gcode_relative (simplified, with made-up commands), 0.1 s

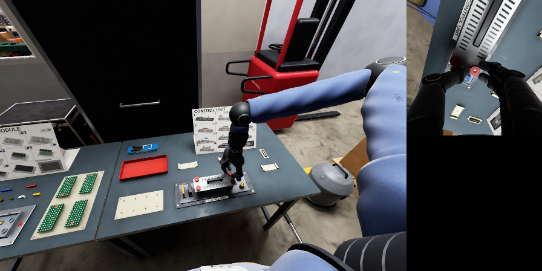R 539 -249 106, 0 0 -100, 92 39 0, 18, tips 0 -21 177, 15 18 178, -15 21 178. Base. Head -12 43. Camera 138 -24 783, 71 -14 -68, -20 -98 0

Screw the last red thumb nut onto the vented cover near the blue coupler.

G91 G1 X0.3 Y-0.3 Z1.6 A0.0 B-0.1 C10.2 S27.0
